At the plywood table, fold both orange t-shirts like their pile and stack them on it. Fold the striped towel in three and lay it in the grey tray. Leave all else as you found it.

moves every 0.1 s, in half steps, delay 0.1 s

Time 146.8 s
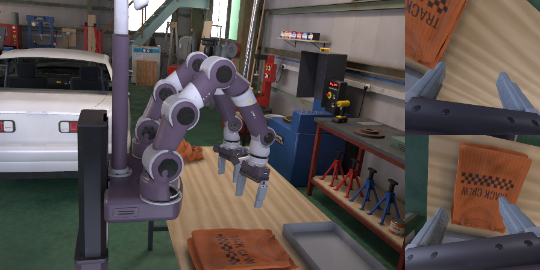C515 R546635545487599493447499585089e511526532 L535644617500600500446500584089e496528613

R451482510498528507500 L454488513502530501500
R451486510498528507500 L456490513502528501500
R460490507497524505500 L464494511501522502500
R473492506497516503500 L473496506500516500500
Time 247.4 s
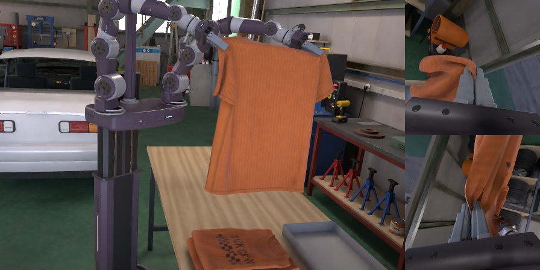C515 R523516615583550476500543590007e408483648 L622516639582538458487439422007e512497695

R494540500e498540501 L496540501e500540500
R492536500e500540500 L496538501e502542499
R492536500e500540500 L496538501e502542499
R494540500e500540500 L496540501e502542499
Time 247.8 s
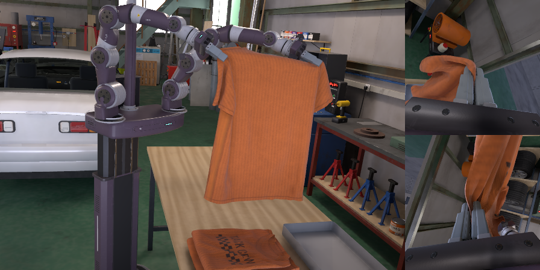C515 R523525615583550476500543590007e408492648 L622525639582538458487439422007e512506696

R496538499e500540500 L496540499e502542499
R496538499e500542500 L496538499e502542499
R494538500e500542500 L496536501e502542499
R494538500e498542501 L496538501e502542499
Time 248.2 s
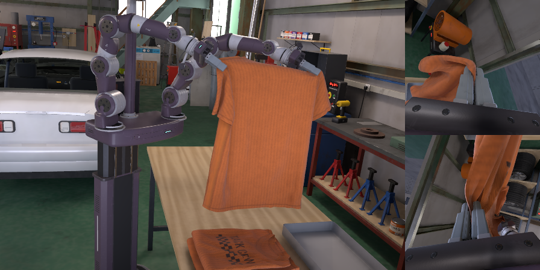C515 R523535615583550476500543590007e408501648 L622535639582538458487439422007e512515695

R494538500e500542500 L496538501e502542499
R494538500e500542500 L496538501e502542499
R494532500e500540500 L498534501e502542499
R496522499e500538500 L498524501e504540499
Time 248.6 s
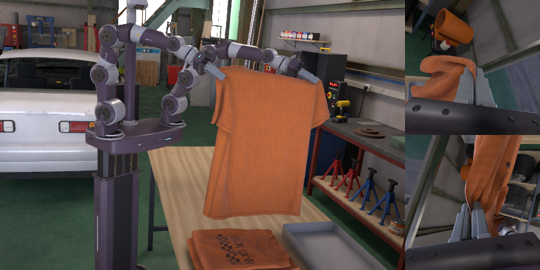C515 R523544615583550476500543590007e408510648 L622543639582538458487439422007e512524695

R496508499 L496510501e502524499
R494500500 L496500501
hold
hold
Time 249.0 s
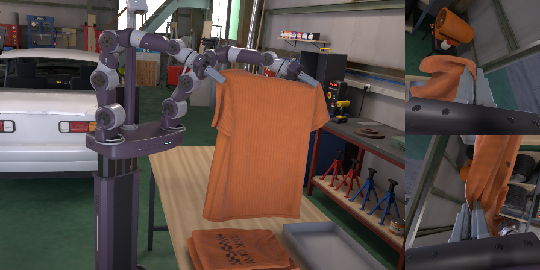C515 R523546615583550476500543590007e408515648 L622545639582538458487439422007e512529695

hold
hold
hold
R488506510503500503500 L483508505501502502500
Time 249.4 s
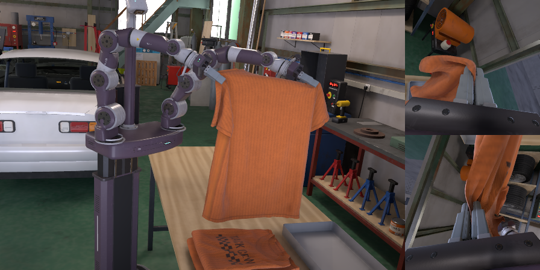C515 R523546615583550476500543590007e408515648 L622546639582538458487439422007e512529695

R481516522508500506500 L468518511503502503500
R480526537511498509500e492494502 L469528530506500505500
R478536548513496515500e498490501 L477538544509496508500e488488510
R482544553513494517500 L484544553511496509500
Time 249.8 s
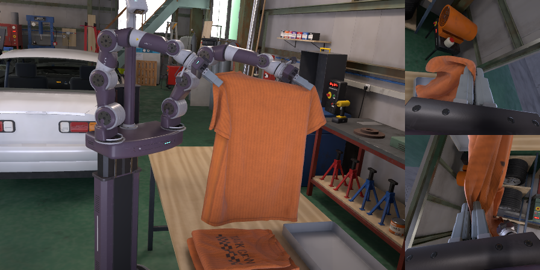C515 R520550621580556480497537593007e406515648 L617550643581541458489441420007e508526698

R486550554513494517500 L485548556513496509500
R486548554511496518500 L485548556511496509500
R482548553511496518500 L485548554511496509500
R482548551511496518500 L482548553511496509500
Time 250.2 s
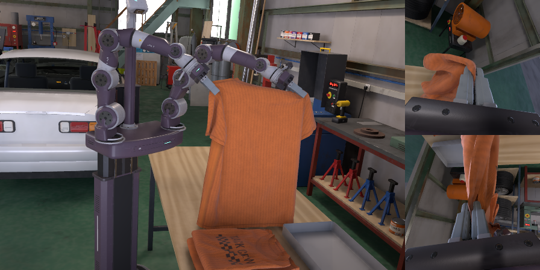C515 R518561632573568488490528595007e407514648 L615561655579550464495448415007e505524702

R483548551509496518500 L482548551511496509500
R484550553509496518500 L484550553511496509500
R483550551509496516500 L486548552511496509500
R483550551509496516500 L484550553512494511500
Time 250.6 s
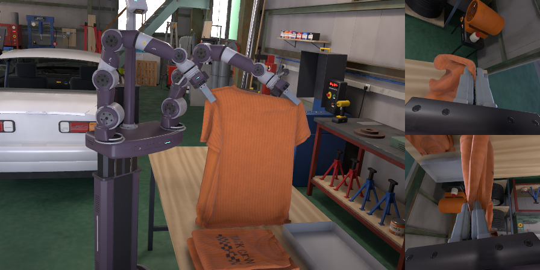C515 R516570642565576494485521597007e410514648 L612570665577556470499454411007e503523705

R483550551511496518500 L483548551511494509500
R483550551511496518500 L485548550511496509500
R483550551509496516500 L485548550511496509500
R485548550507498517500 L485546550509496510500
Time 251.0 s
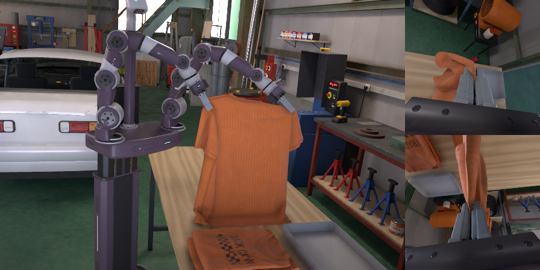C515 R513582654554584502480510598007e414515649 L610583677573565478506462408007e503523707

R483548549505498517500 L485546548509498510500
R483548549503498518500 L485546548509498510500
R485548548501498518500 L485546548509496510500
R485548548501498518500 L485546550509496510500
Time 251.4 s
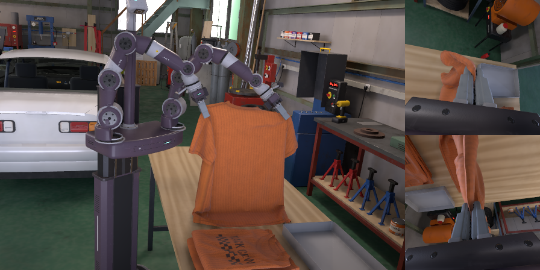C515 R510593665542591504479505598007e421516651 L607594688568571484510469405007e504524710

R485548548503500518500 L485548548509498510500
R484548546503500518500 L487546548509498510500
R484548546501498516500 L487546548509496510500
R484546546501498516500 L484546546507496510500
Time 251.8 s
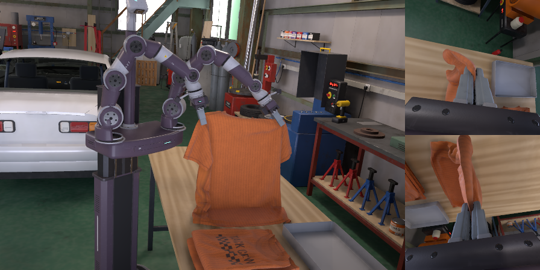C515 R508604676529596505478501598007e430519655 L605604698563577490514476404007e507526712

R484544546503498516500 L486544546507498510500
R488536539502500514500 L490536536508498506500
R491526526501500510500 L491524528506498505500
R493512512 L491510513
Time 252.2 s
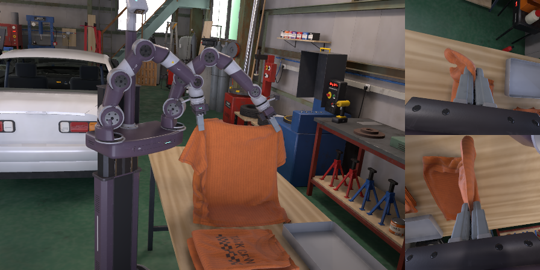C515 R506613685517598505477499597007e438523660 L603614707558581495517482403007e510528714

L495500504
R496498499502500499500
hold
hold
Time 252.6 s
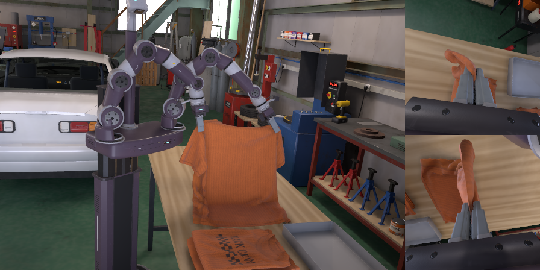C515 R505615686516598506477498597007e439523661 L602615708557582496517483403007e511528714

hold
hold
R495496497
L495496497
